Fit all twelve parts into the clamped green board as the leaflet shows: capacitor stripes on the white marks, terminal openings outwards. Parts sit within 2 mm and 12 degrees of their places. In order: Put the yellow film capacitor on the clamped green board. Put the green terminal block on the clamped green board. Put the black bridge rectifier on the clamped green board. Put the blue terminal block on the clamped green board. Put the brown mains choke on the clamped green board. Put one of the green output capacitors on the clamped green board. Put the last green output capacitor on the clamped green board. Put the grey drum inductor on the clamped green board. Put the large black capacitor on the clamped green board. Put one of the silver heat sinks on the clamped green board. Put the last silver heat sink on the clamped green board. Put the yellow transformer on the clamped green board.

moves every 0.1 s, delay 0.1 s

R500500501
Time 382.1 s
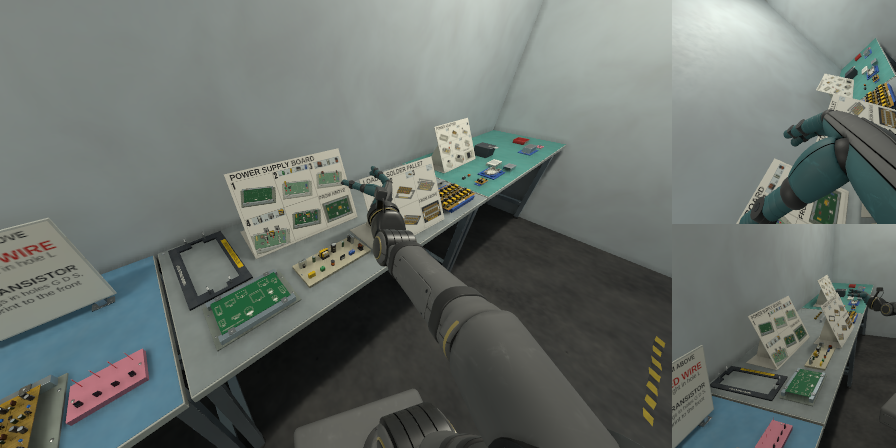C537 R515558378433485573574500567080t513490603i518589604m503590605e537553250

B502499505
B509496517
B518493534
B526489550
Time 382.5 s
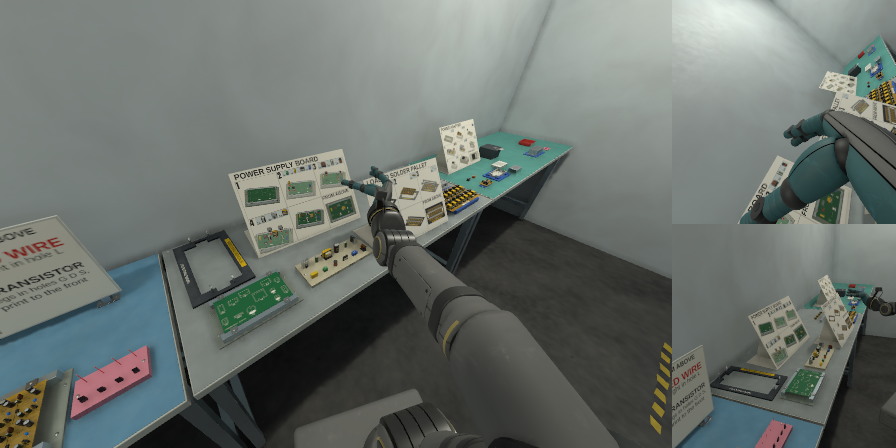C537 R510558381430485570571500571080t513490603i518589604m503590605e538553253

B532487562
B537486570
B539486574
B537486572
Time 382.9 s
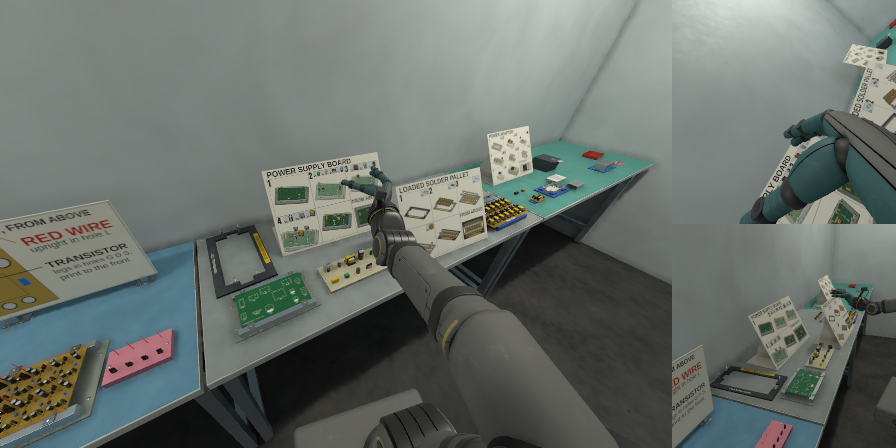C537 R506559381429485569570500572080t513490603i518589604m503590605e535553256

B533487565
B528489554
B521491540
B511495522
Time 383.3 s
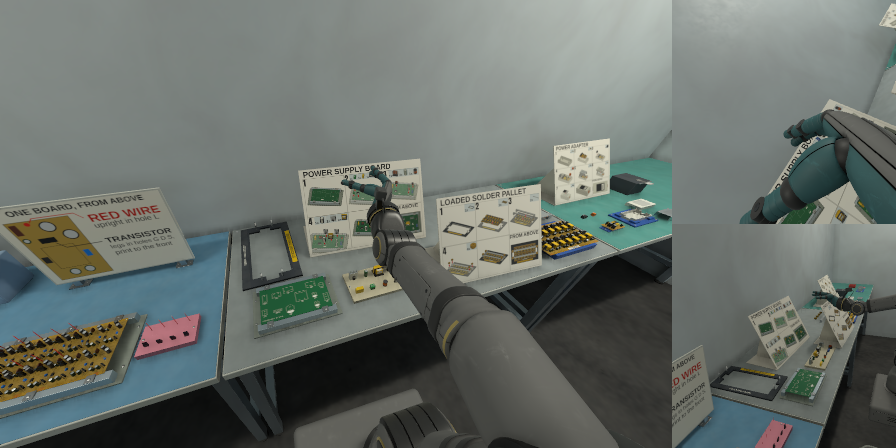C537 R510559380431485571572500569080t513490603i518589604m503590605e535553253

hold
hold
hold
hold
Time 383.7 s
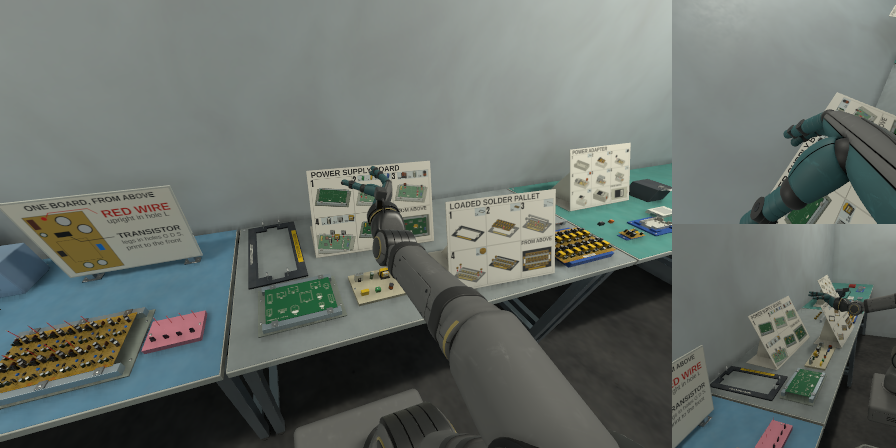C536 R513557377434485573574500567080t513490603i518589604m503590605e534551250

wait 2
Rm500499500
Ri498500500m500484499
Ri496500500m500463488
Ri496500500m501453468
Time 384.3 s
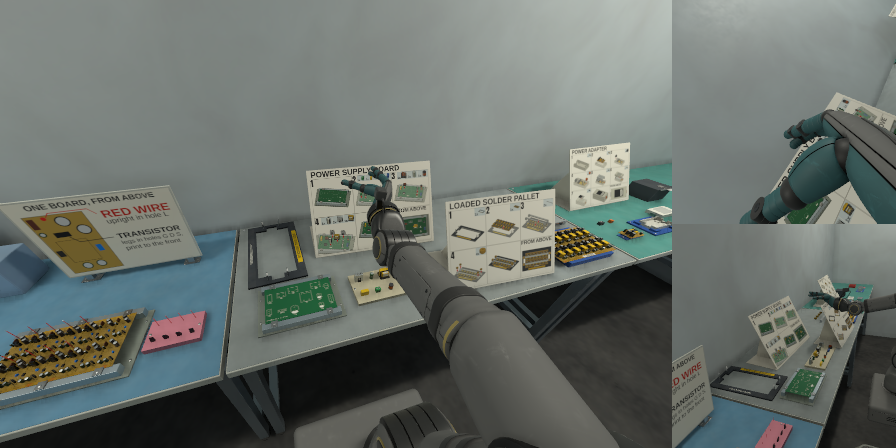C536 R513557377434485573574500567077t513490603i516589604m503571603e534551250

Ri497500500m502465463
Rm501485474
hold
Rm500499495
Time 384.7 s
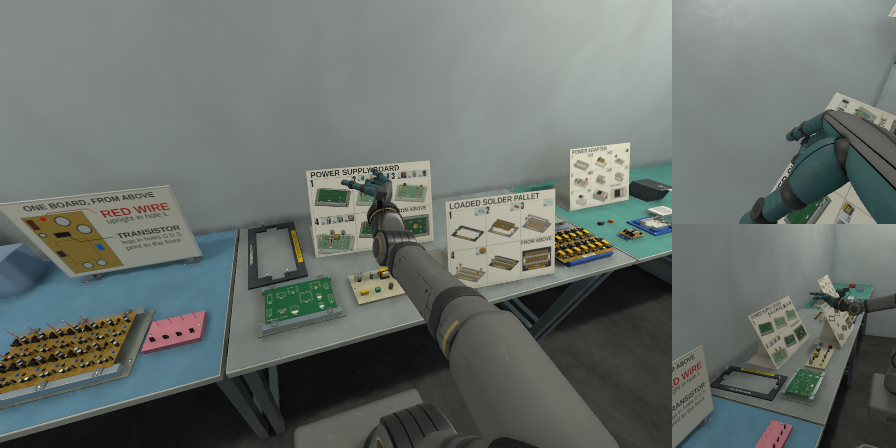C536 R513557377434485573574500567060t513490603i513589604m505537567e534551250

Rm500500496
R501502500498500497500t500506501i500495501
R501505499496499493500t500511501i500489501
R501511496492497487500t500512501i500488501
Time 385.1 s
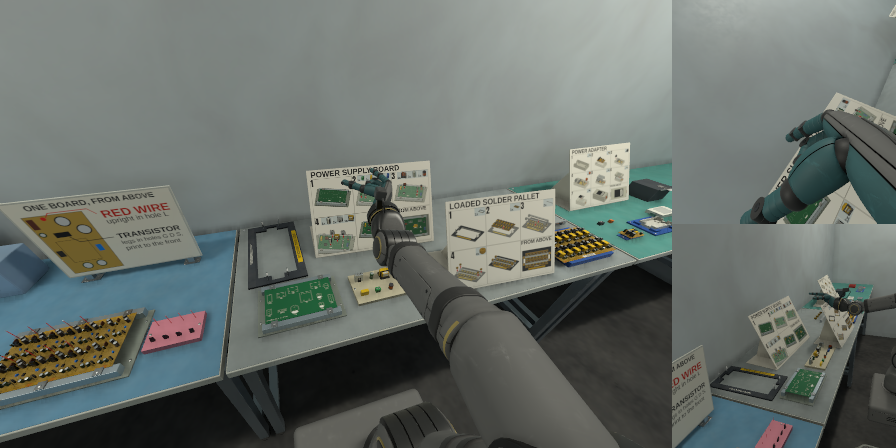C536 R513557377433488573574499567052t513495604i513583605m505537563e534551249

R501518493489495480500t500512500i500487500
R503526490485494471500t500512500i500487500
R504533489483492463500t500512500i500488500
R505539489482489458500t500512500i500488500
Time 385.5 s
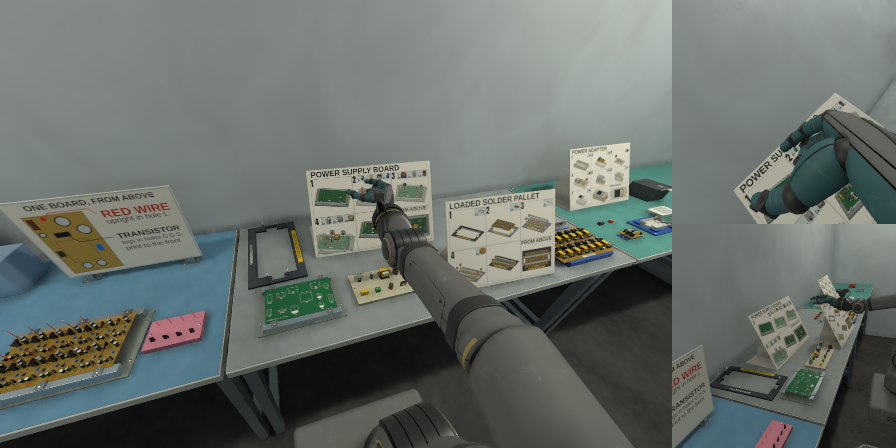C536 R513566374430517569568489572029t513510605i513566605m505537563e539553246

R505542491482486455500t500510500i500493500
R505544493483483454500t500508500i500495500
R505545495484481454500t500502500i500496500
R505546497484478455500t500503500
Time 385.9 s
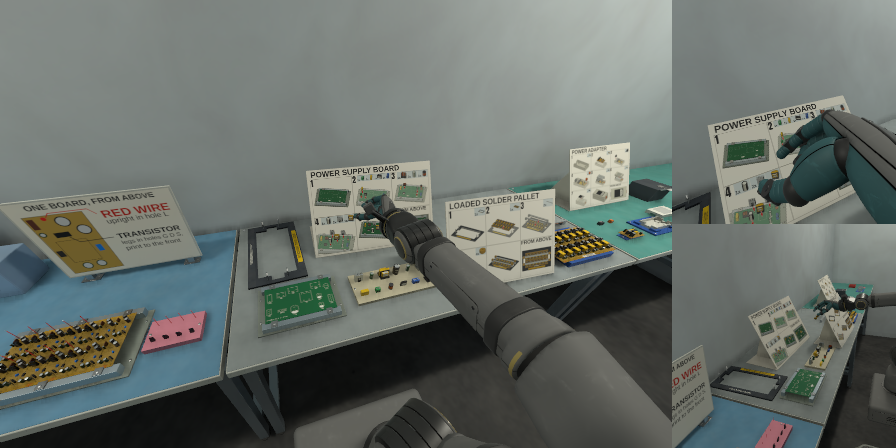C536 R515581370440562550545475586015t513520605i513559605m505537563e551556248

R506546498484476456500t501508498i501491498m500500499
R507546498484474458500t500502500i500499500m501500500
R507545497483472460500t500507498i500494498m500500499
R507542497484473464500t499498501i499503501m500500501
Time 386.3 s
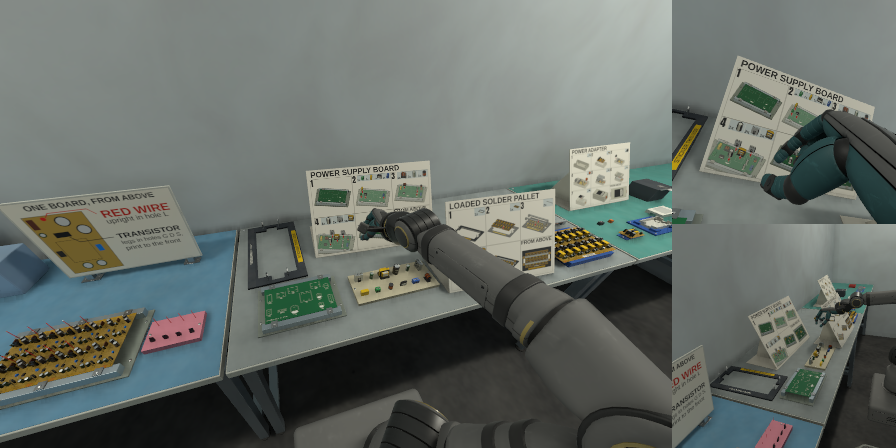C536 R518597368467592523508479597008t513524604i514553605m505537562e559557258

R506537497485475469500
R505530498488479475500
R504522499491484481500
R503514500494490488500m500500499
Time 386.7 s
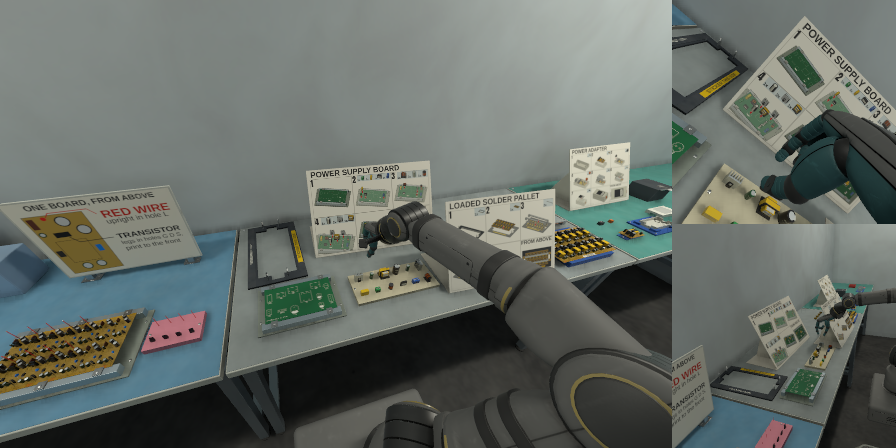C536 R521608367494600503478496598011t512522605i513556605m505537563e560556267

R502507500
hold
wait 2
R500501501
R500505501e502506501
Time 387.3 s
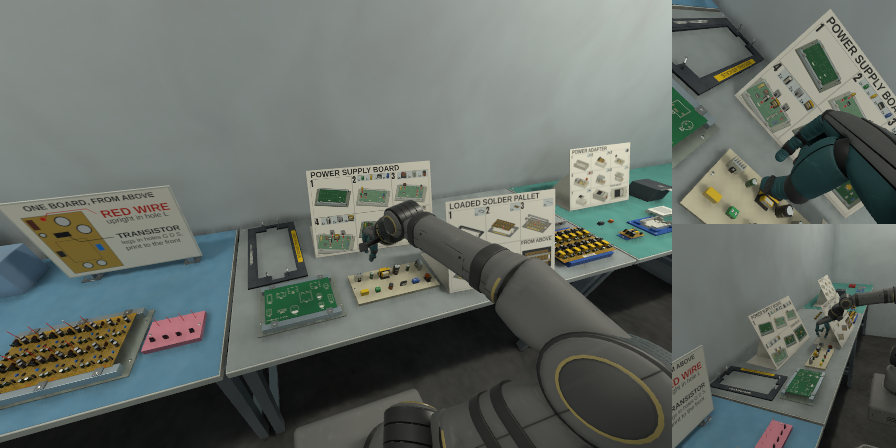C536 R521610366500600500474500597011t512522605i513556606m505537562e559556269

R500512501e502513501
R500521500e502521501
R500529500e500525501
R500533500e499527501
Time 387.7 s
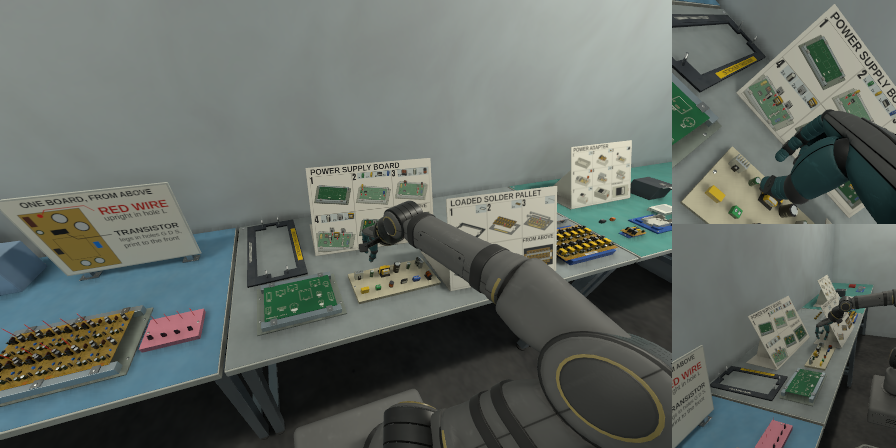C536 R523614365500600500474500597011t512522605i513556606m505537562e562560268

R500532501e499528501
R500530501e500528501
R500528501e500528501
R500527500e500528500
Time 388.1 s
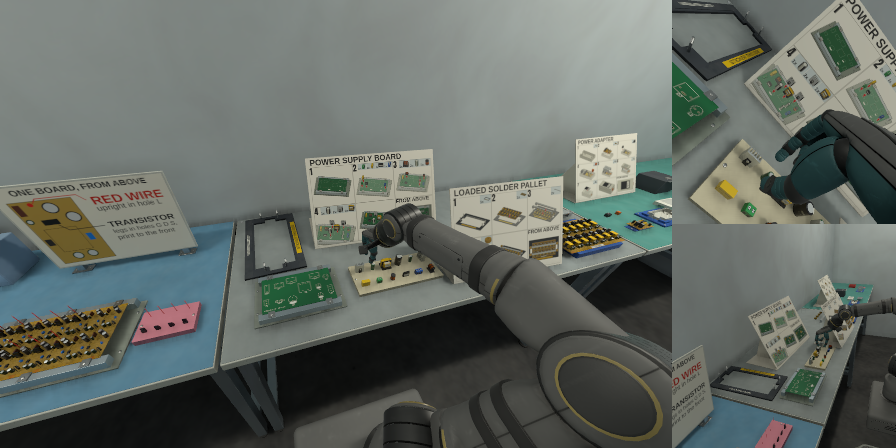C537 R520615365500600500474500597011t512522605i513556606m505537562e558559268

R500526500e500528500
R500527500e500528500
R500525501e500528500
R500521501e501528500
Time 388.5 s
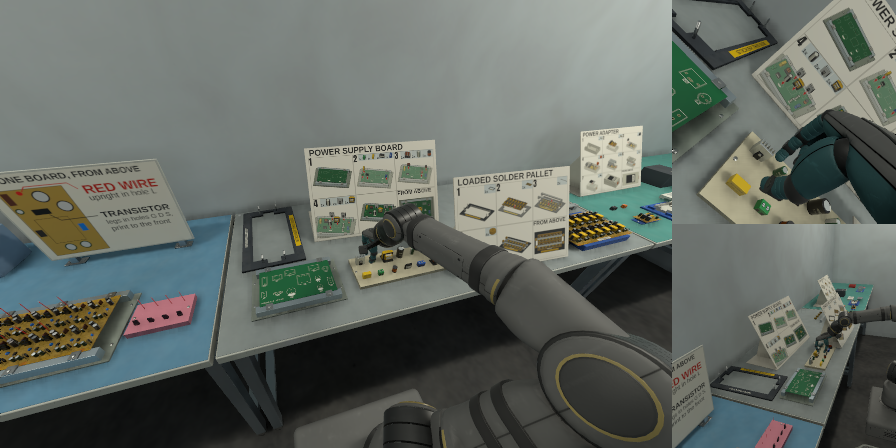C537 R522616370499600500475500597011t512522605i513556606m505537562e559561272

Re501520500
hold
R500501500
hold
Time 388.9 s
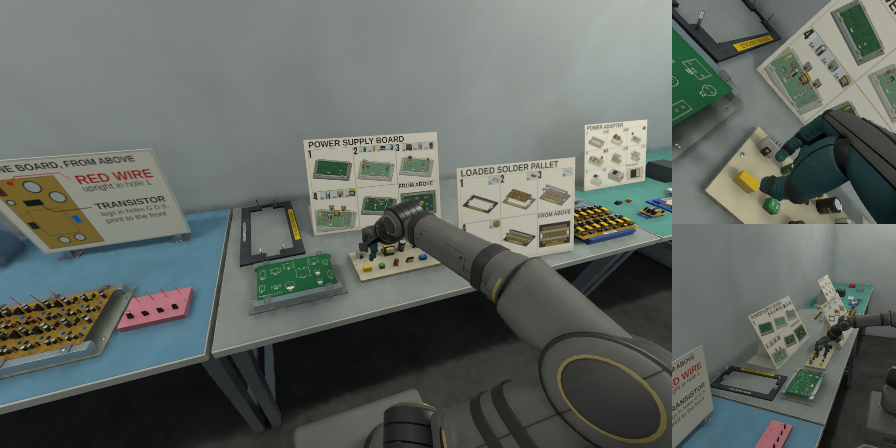C536 R522611370499600500473499596011t512522605i513556606m505537562e562558274

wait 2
R500504501500499499500t500501500
R500509501
R500516500
R500522500
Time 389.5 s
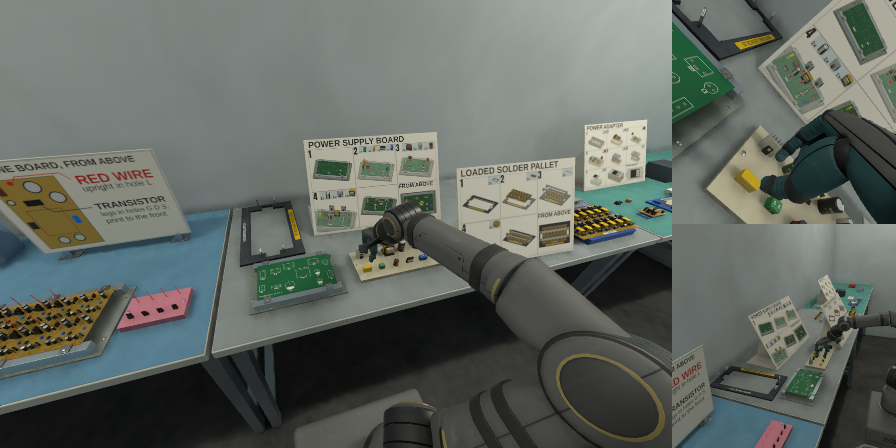C536 R522614370500600500472500596011t512523605i513556606m505537562e561558274

R500526500499500500500
R500527500
R500523500
R501518500500499500500
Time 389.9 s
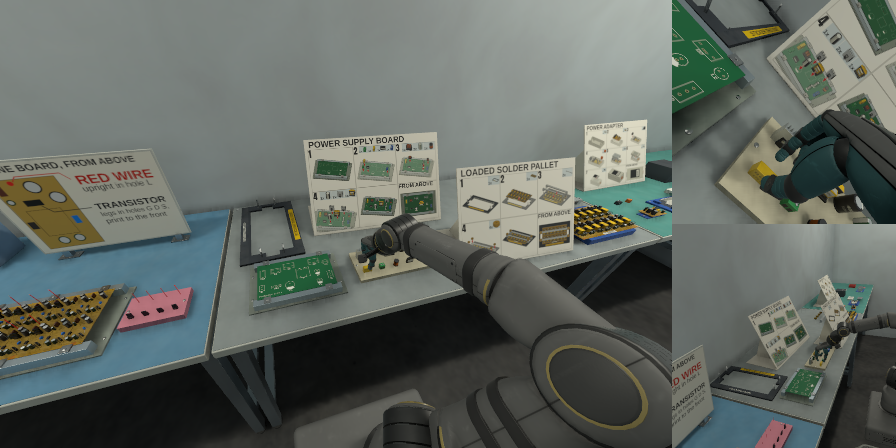C536 R522622370500600500472501596010t512523605i513556606m505537562e560557275

R501511500
hold
hold
hold
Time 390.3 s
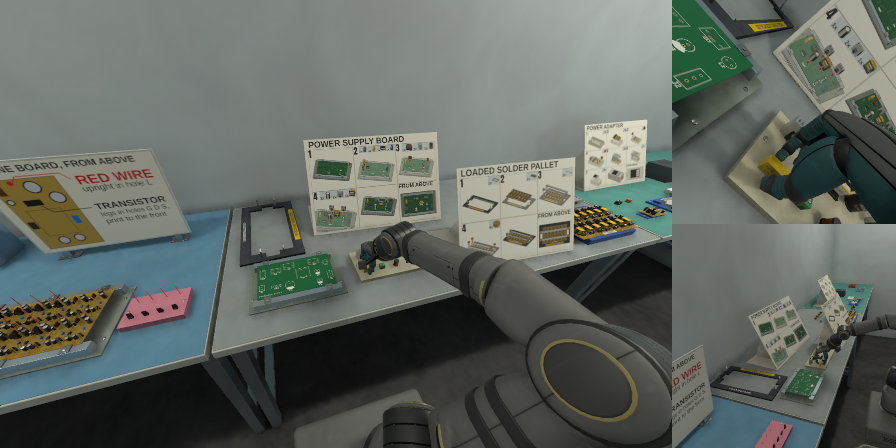C536 R522625370500600500471500596011t512523605i513556606m505537562e560557275

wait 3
R500499501
hold
hold
R500500501
hold
hold
Rt500504500i500497500
Rt500506500i500494500
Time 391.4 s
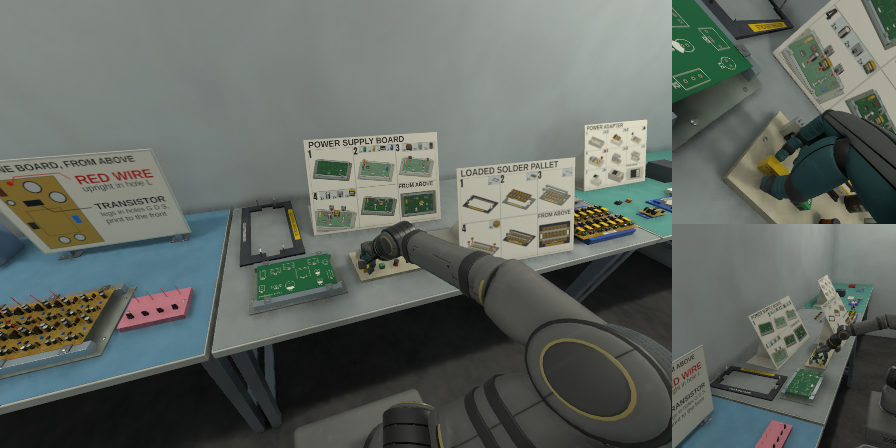C536 R522624370500600500471500596009t513524605i513556606m505537562e560557276

Rt500506500
Rt500506500i500494500
Rt500506500i501494500
Rt500502499i500497499
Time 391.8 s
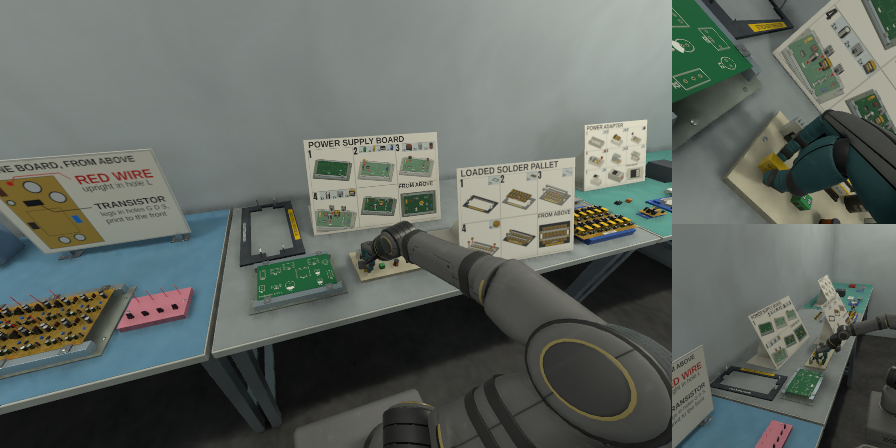C536 R522624370500600500471500596001t512529605i513550606m505536562e560557276

Rt501506497i501494497m500500499
Rt501509497i501493497m500500497
R499499501
R498493501m500500497
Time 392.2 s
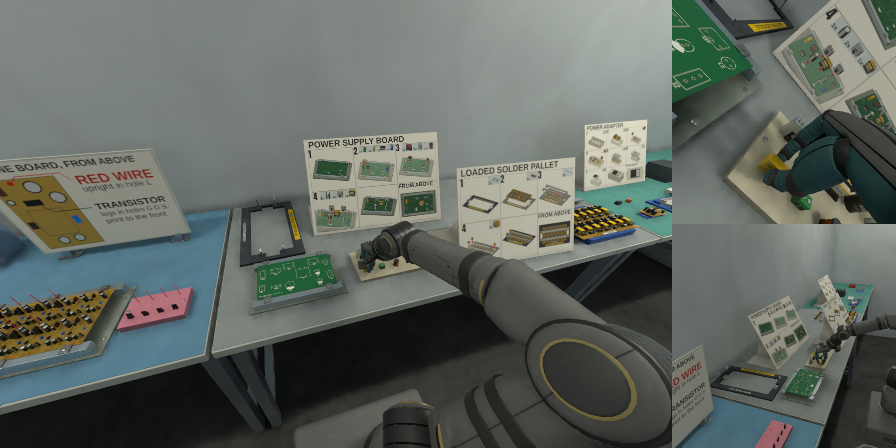C536 R522624370500600500471500596001t513530605i513549605m505537560e560557276

R494485503502497500500i501493498m500500497
R482480507507490501500
R467479511513482501500
R449483515518473501500m500500497e514509517
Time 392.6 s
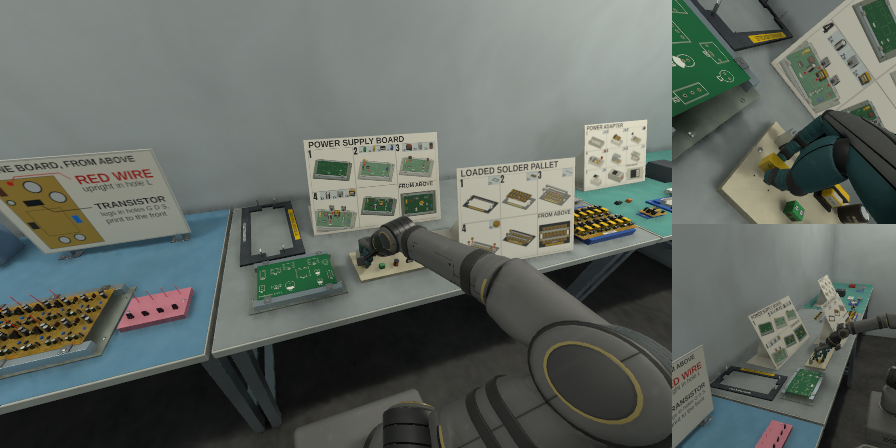C536 R518619372500600506463495593000t513530605i513549605m505537557e561558276

R437488516520466501500
R429492514520461501500
R426495510517458500500
R424497504513456498500
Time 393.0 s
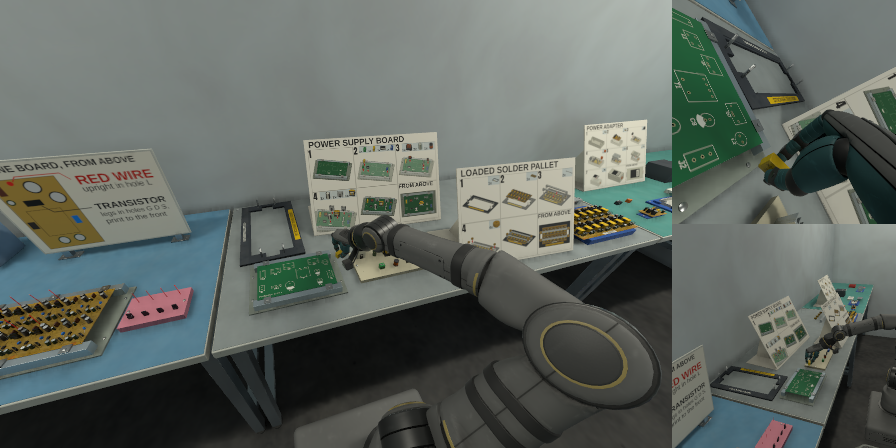C536 R496615377493596525431477568000t513530605i513549605m505537555e566563287

R424499498509455496500
R425500491503455493500
R427501486499456491500
R431501480493457488500
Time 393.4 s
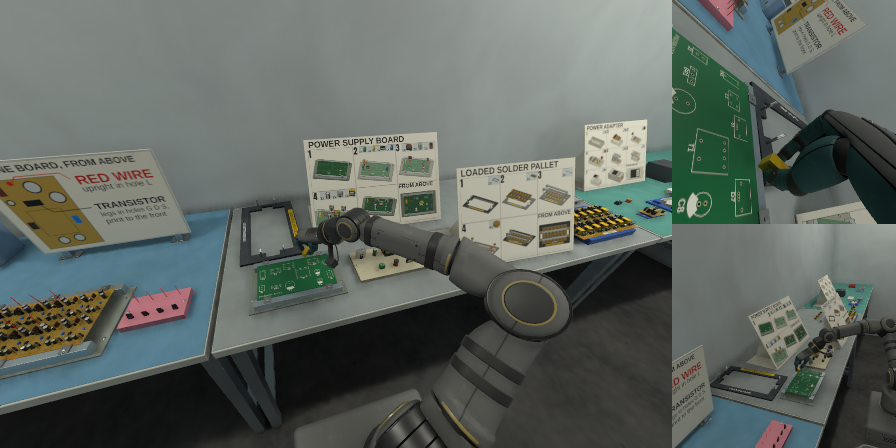C536 R472615375486596526405479525000t513530605i513549605m505537554e565575310

R436502475490459486500
R444503473487463486500
R453504474486469486500
R466505479488477489500
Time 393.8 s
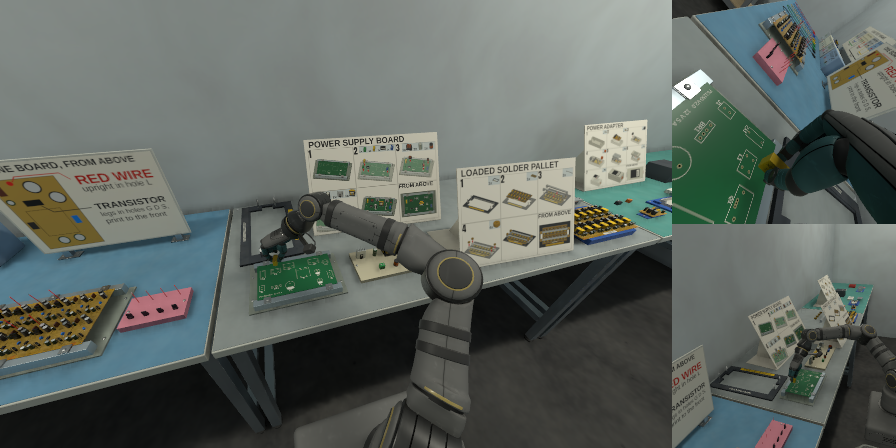C536 R453616366493599509401495484000t513530605i513549605m505537554e546583326

R478506485491485492500
R489505491
R495503496498497498500
hold
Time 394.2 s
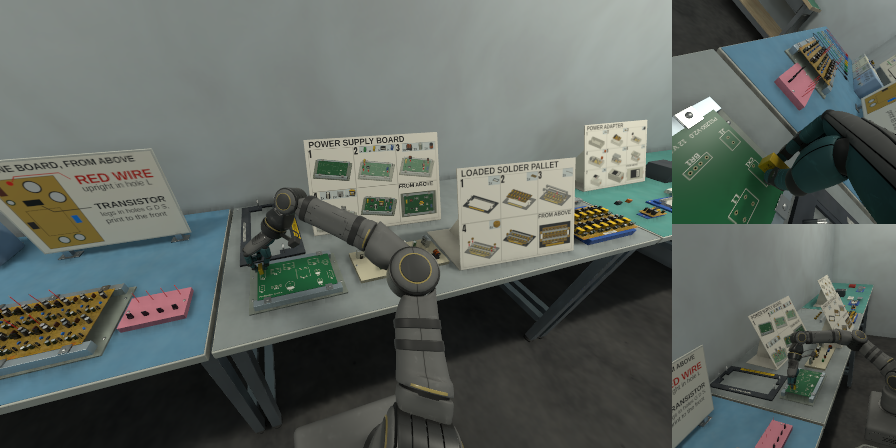C536 R448618362500600501404500472000t513530605i513549605m505537554e536585329

hold
hold
R501499500
hold
hold
R501499499
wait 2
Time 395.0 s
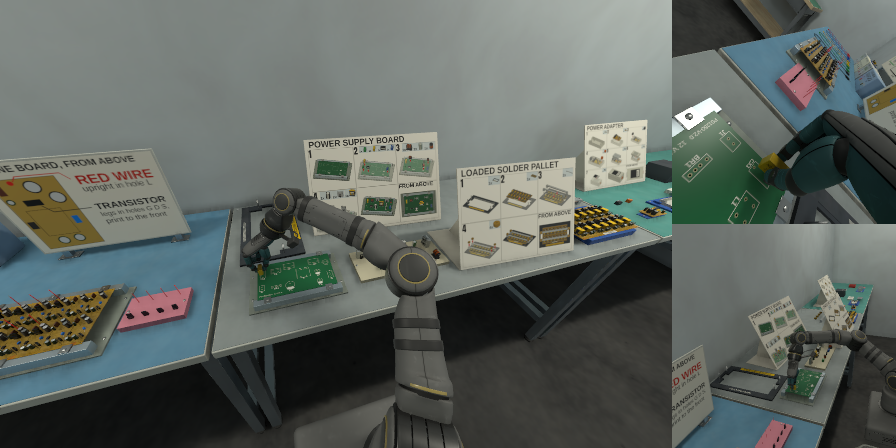C536 R447618362500600501404501471000t513530605i513549605m505537554e536585329

R501499500
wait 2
R503502501499500505500
R504504502498501509500
R504505502498501509500
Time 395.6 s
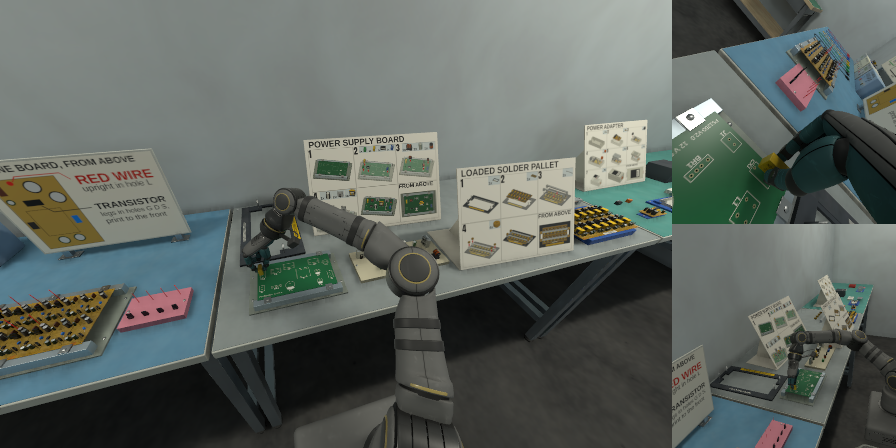C536 R448618362498600500404499471000t513530605i513549605m505537554e538586329

R502504501499501506500
hold
hold
hold
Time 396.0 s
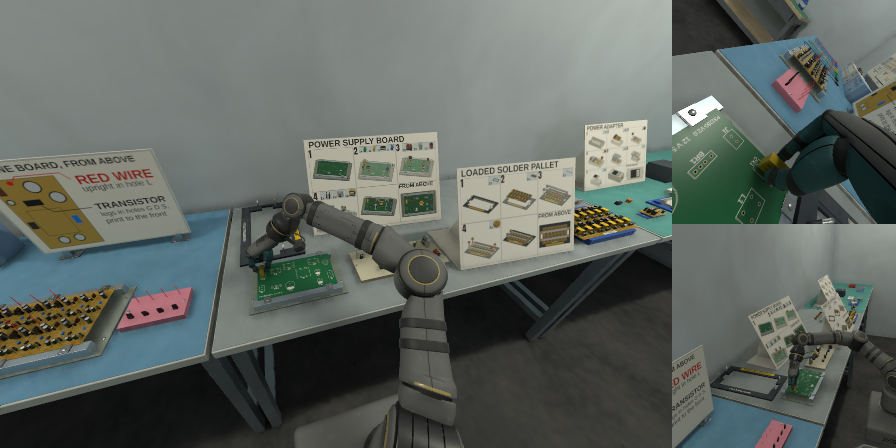C536 R448619362492600499404492473000t513530605i513549605m505537554e541587330

R501500499
hold
R502500500
hold
R501500502
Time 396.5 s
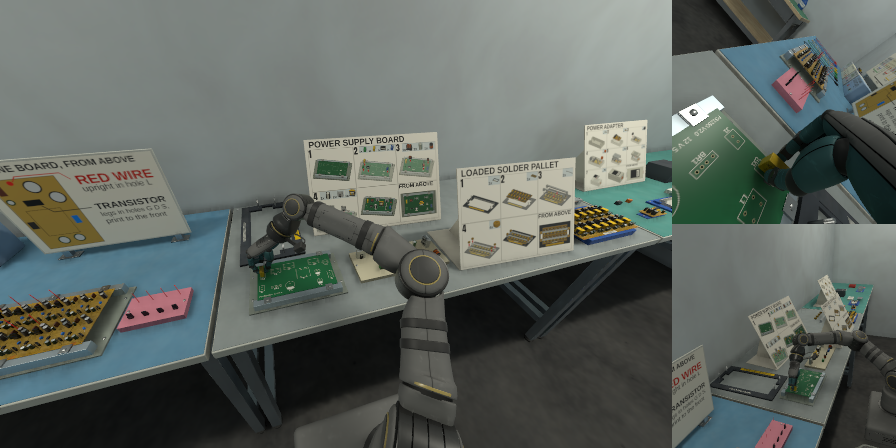C536 R448620362491600499404492473000t513530605i513549605m505537554e541587330

hold
hold
R500501500
R500502500
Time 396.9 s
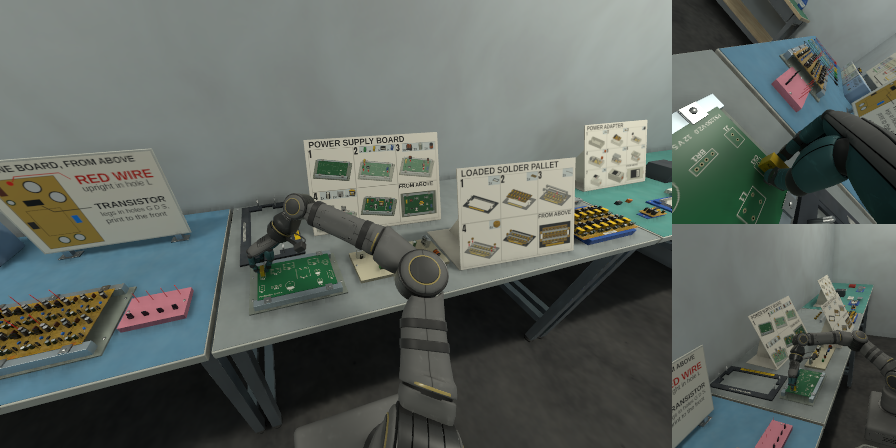C536 R448620362491600499404492473000t513530605i513549606m505537554e541588330

R500503500
R500504500
hold
hold
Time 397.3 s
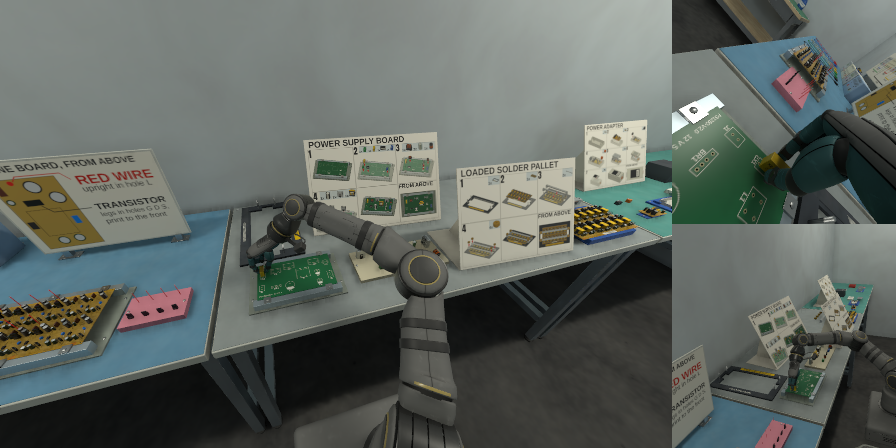C536 R448620362491600499404491473000t512530605i513549605m505537554e541588330

hold
R500501500
R500499500
R500497500
R500497500
R500497500
